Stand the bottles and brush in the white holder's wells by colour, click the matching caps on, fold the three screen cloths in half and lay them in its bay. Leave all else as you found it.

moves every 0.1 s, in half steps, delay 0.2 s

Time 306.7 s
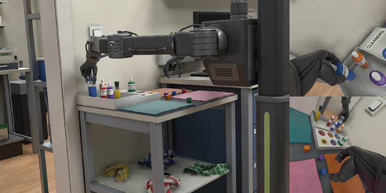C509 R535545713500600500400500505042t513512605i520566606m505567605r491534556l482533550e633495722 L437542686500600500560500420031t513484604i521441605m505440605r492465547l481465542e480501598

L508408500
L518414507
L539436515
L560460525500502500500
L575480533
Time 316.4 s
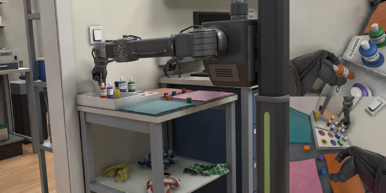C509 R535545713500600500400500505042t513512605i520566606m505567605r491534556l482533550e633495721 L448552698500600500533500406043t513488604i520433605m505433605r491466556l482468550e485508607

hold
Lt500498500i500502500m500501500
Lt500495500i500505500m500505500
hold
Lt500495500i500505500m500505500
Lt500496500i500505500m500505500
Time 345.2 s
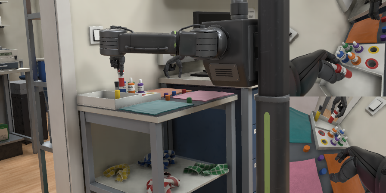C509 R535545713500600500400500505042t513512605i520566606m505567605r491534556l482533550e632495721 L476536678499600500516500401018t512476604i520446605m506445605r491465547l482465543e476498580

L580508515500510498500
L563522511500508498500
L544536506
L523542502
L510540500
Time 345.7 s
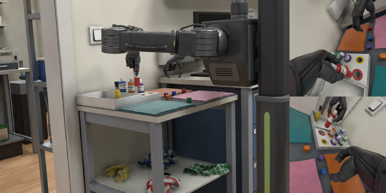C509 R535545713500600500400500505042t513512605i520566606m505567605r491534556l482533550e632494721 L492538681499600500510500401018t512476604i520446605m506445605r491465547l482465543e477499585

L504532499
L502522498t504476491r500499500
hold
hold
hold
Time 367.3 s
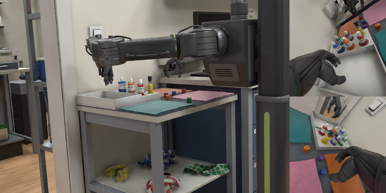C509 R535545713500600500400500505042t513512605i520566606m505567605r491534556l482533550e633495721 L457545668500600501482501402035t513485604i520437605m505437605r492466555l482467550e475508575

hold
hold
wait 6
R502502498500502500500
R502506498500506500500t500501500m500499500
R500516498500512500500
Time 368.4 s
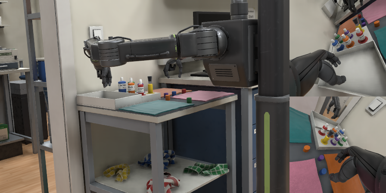C509 R535545713500600500400500505042t513512605i520566606m505567605r491534556l482533550e633495721 L456547667500600500481500402035t513485604i520437605m505437605r492466555l482467550e475508575

R500522498500518500500i500499500m500500501
R500528498500520500500t500501500m500499500
R500530498500522500500
R499532496500524500500t500501500
R499532496500526500500t500501500i500499500
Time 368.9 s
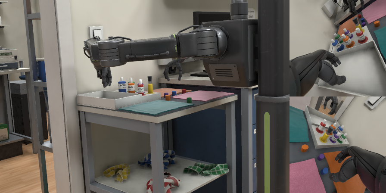C509 R535550713500600500401500517040t513513605i520565606m505566605r491534556l482533550e631496722 L456547667500600500481500402035t513485604i520437605m505437605r492466555l482467550e475508575

R500534498502526500500m500499500
R500538498502524500500
R502546498500518500500
R502548498
R502546498
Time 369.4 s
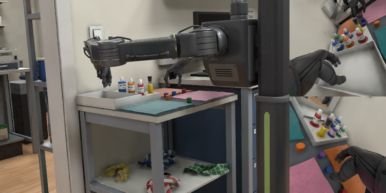C509 R534558712500600500406500534038t513514605i520564606m505564605r491534556l482533550e629499722 L456547667500600500481500402035t513485604i520437605m505437605r492466555l482467550e475508575

R502538498
R502528498
R502520498
hold
hold
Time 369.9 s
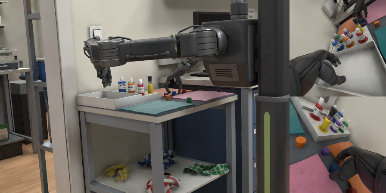C509 R534566712500600500406500535038t513514605i520564606m505564605r491534556l482533550e628503722 L456547667500600500481500402035t513485604i520437605m505437605r492466555l482467550e475508575

hold
R502500500t500503500i500496500m500497500
Rt500505500i500494500m500495500
Ri500494500
Rt499505500i500494500m500495500
Rt499505500i500494500m500495500
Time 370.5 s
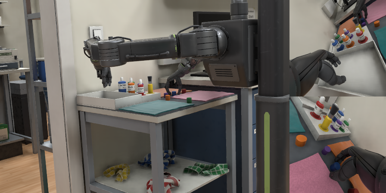C509 R534566712500600500406500535030t513517605i520559606m505560605r491534556l482533550e628503722 L456547667500600500481500402035t513485604i520437605m505437605r492466555l482467550e475508575

Rt500505500i500494500m500495500
Rt500505500i500494500m500495500
Rt500505500i500494500m500495500
Rt500500499i500498499m500495500
Rm500495500
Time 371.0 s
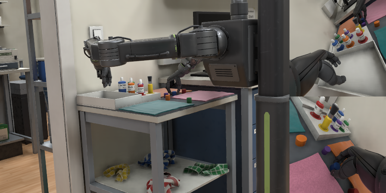C509 R534566712500600500406500535017t512523605i520552606m505553605r491534556l482533550e628503722 L456547667500600500481500402035t513485604i520437605m505437605r492466555l482467550e475508575

Rt500500499i500499499m500495500
Rt501509498i500495499m500498499
Rt502524493i498489497m500492496r500500498l501500498
Rt503530489i498486495m499490494
Ri497485494m499488493r500500497
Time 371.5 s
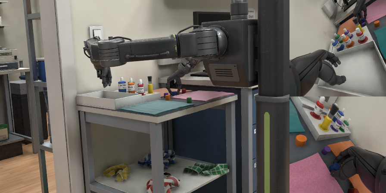C509 R534566712500600500406500535014t512523604i520551606m505550605r491534556l482533550e628503723 L456547667500600500481500402035t513485604i520437605m505437605r492466555l482467550e475508575

Rt504528489i497483493m499487493l501500498
Rt504528488r500500498
Rr500500498l500500498
Rt505530487i497483493m499487493r500500498l500500498
Rr500500498
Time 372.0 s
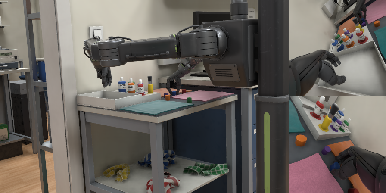C509 R534566712500600500406500535012t512525604i520550606m505549605r492534552l483533547e628503722 L456547667500600500481500402035t513485604i520437605m505437605r492466555l482467550e475508575

Rt505531486i496482492m499486493r500500498l500500498
R500494498t505531485i496481492r500500498e492492500
R500488498t505532485i497480491r500500498l500501498
R502474498t504533484r500501498
R502460498t503533484i498478490
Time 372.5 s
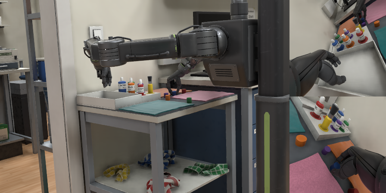C509 R534566712500600500406500535011t513525604i518552606m501547604r492533549l482533544e627502723 L456547667500600500481500402035t513485604i520437605m505437605r492466555l482467550e475508575

R500442498500502500500i496476489l500501499
R496424499i494475488r500501499
R489414498500504500500t505531484
R485406497502506500500i495474487m503490494
R478406494502508500500
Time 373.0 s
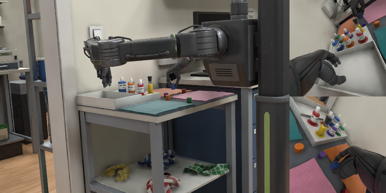C509 R533554712500600500407500536007t511528603i522552606m501544603r492535547l482535543e628497722 L456547667500600500481500402035t513485604i520437605m505437605r492466555l482467550e475508575

R472406493500508500500e468452494
R462412493500508500500t508530484i494473486m502491495r499501499
R448422492500506500500m501496498
R433440488t506522487i498490496m500490495
R420462486500502500500t506522487i498492497m499488494r500501500
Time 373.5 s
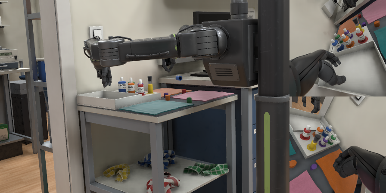C509 R527536711500600500409500541000t511539600i518538600m505543602r491536547l482535543e622488721 L456547667500600500481500402035t513485604i520437605m505437605r492466555l482467550e475508575

R424480488t502495505i502506505m501500503r501498509l501498507
R451492491t501495505i501503503m500500503
R478498494t501497504m501499502
Rt501504499i499497499m500498499
Rt501507497i499496498m500497498r500500497l500500498
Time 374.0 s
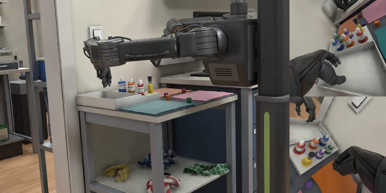C509 R514531709501600500409501542000t512535604i520542605m505543605r492534555l482533549e609485719 L456547667500600500481500402035t513485604i520437605m505437605r492466555l482467550e475508575

Rt500504498i499497499m500498499r500500497
hold
Rr499500498l500500498
Rr499501498l500501499
Rl500501499
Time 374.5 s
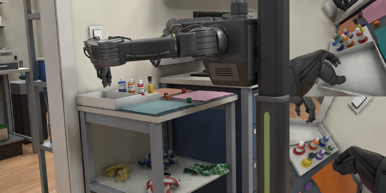C509 R514531709500600500409500542000t512536604i520542605m506542605r492534552l482533547e609485719 L456547667500600500481500402035t513485604i520437605m505437605r492466555l482467550e475508575

hold
R502498500
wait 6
Rt501503499
Rm499499499
hold
R504498497t501503499i500499499
R509498496t500495500i501506501m500506501r500500501l500500501
R521498494500502500500t500484501i501515501m501516501r500499503
R537498491500506500500t500479501i500517501m500517501r500499504
R553498488500508500500i500517500m500516500l500500501
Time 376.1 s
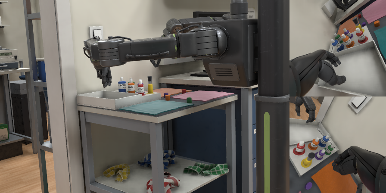C509 R514531709500600500409500542000t513534604i521544605m505545605r491534551l482534547e610485719 L456547667500600500481500402035t513485604i520437605m505437605r492466555l482467550e475508575

R568498485500510500500i499511499l500500501
R582498483500512500500l500500501
R592498481500512498500r500500501l500500501
R596498478500512498500
R596498478500512498500
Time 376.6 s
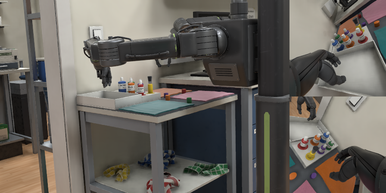C509 R527531706499600500412499548036t513515605i520564605m505563605r491533555l481534548e621486720 L456547667500600500481500402035t513485604i520437605m505437605r492466555l482467550e475508575

R596498478500514498500e574500494
R592498479500514498500e571490489
R586498480500512498500e568486485
R576498482500510498500e562488484
R564498486498508498500e556494485
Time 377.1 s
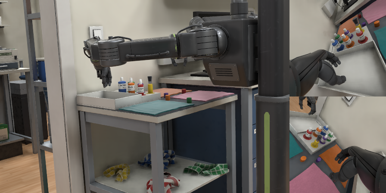C509 R546530702500600501417499556037t513515605i520564605m505564605r491533556l481534549e637485719 L456547667500600500481500402035t513485604i520437605m505437605r492466555l482467550e475508575

R553498488498508498500e544498488
R543498490e533502490
R531500492500504500500e523502492
R521500494e515498493
R511500496500502500500
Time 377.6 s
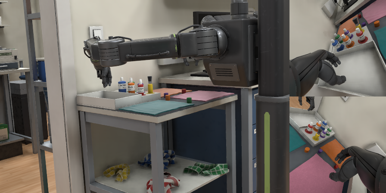C509 R558530700500600500420500560037t513515605i520564605m505564605r491533556l481534549e647485716 L456547667500600500481500402035t513485604i520437605m505437605r492466555l482467550e475508575

R506498497
hold
hold
hold
hold
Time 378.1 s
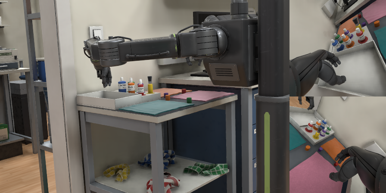C509 R559530699500600500421500561037t513515605i520564605m505564605r491533556l481534549e648485716 L456547667500600500481500402035t513485604i520437605m505437605r492466555l482467550e475508575

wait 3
R501504504
R498508511500498500500
R492518522500494500500
R488526535502490500500
R482536546502488500500
R480542555502486500500
